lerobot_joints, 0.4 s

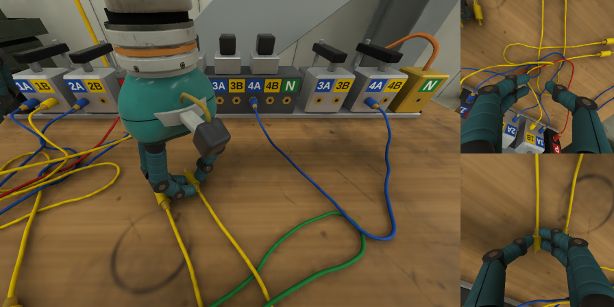R joints 83 22 -77 102 76 -87 -33, 338 55 16, 0 0 -100, -63 78 0, 6, tips 0 -13 144, 12 10 146, -12 11 146. L joints 81 86 -72 130 95 -81 4, 343 274 121, -1 1 -100, -53 85 1, 25, tips 0 21 145, 12 -20 146, -12 -21 146. Torso joints 482. Base. Head 0 43. Camera 191 0 203, 73 0 -68, 0 -100 0
{"right_j1.pos": 83.1, "right_j2.pos": 21.5, "right_j3.pos": -77.4, "right_j4.pos": 101.6, "right_j5.pos": 75.8, "right_j6.pos": -87.0, "right_j7.pos": -32.9, "right_grip.pos": 5, "right_thumb_x.pos": 0.0, "right_thumb_y.pos": -13.2, "right_thumb_z.pos": 144.3, "right_index_x.pos": 11.5, "right_index_y.pos": 9.7, "right_index_z.pos": 145.6, "right_middle_x.pos": -11.5, "right_middle_y.pos": 11.0, "right_middle_z.pos": 145.7, "left_j1.pos": 81.0, "left_j2.pos": 85.8, "left_j3.pos": -72.1, "left_j4.pos": 129.6, "left_j5.pos": 94.8, "left_j6.pos": -80.9, "left_j7.pos": 4.3, "left_grip.pos": 20, "left_thumb_x.pos": 0.0, "left_thumb_y.pos": 21.3, "left_thumb_z.pos": 145.3, "left_index_x.pos": 11.5, "left_index_y.pos": -20.0, "left_index_z.pos": 146.3, "left_middle_x.pos": -11.5, "left_middle_y.pos": -21.0, "left_middle_z.pos": 146.2, "t1.pos": 482.3, "forward.pos": 0.0, "left.pos": 0.0, "turn_left.pos": 0.0, "pan.pos": 0.0, "tilt.pos": 43.0}

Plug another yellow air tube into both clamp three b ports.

{"right_j1.pos": 85.7, "right_j2.pos": 24.0, "right_j3.pos": -73.6, "right_j4.pos": 104.9, "right_j5.pos": 79.9, "right_j6.pos": -90.3, "right_j7.pos": -29.5, "right_grip.pos": 0, "right_thumb_x.pos": 0.0, "right_thumb_y.pos": 13.8, "right_thumb_z.pos": 129.1, "right_index_x.pos": 11.5, "right_index_y.pos": -9.9, "right_index_z.pos": 136.1, "right_middle_x.pos": -11.5, "right_middle_y.pos": -8.7, "right_middle_z.pos": 136.1, "left_j1.pos": 82.5, "left_j2.pos": 79.0, "left_j3.pos": -71.9, "left_j4.pos": 131.6, "left_j5.pos": 93.4, "left_j6.pos": -82.5, "left_j7.pos": 13.1, "left_grip.pos": 20, "left_thumb_x.pos": 0.0, "left_thumb_y.pos": 20.9, "left_thumb_z.pos": 145.2, "left_index_x.pos": 11.5, "left_index_y.pos": -19.9, "left_index_z.pos": 146.2, "left_middle_x.pos": -11.5, "left_middle_y.pos": -21.4, "left_middle_z.pos": 146.3, "t1.pos": 482.5, "forward.pos": 0.0, "left.pos": -0.1, "turn_left.pos": 0.0, "pan.pos": 0.1, "tilt.pos": 42.9}
